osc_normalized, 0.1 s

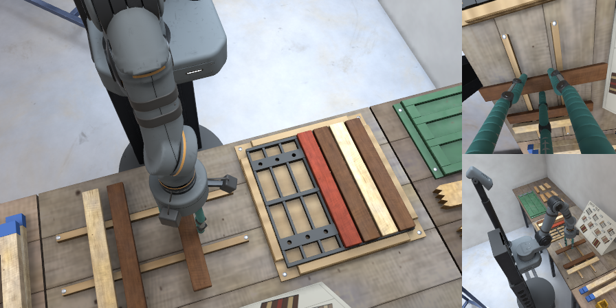R 454 8 72, 0 0 -100, 87 49 0, 54. Camera 771 11 918, -46 13 -88, 29 96 -1

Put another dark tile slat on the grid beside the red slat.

[0.003, 0.148, 0.008, 0.000, 0.000, 0.000, 0.32]
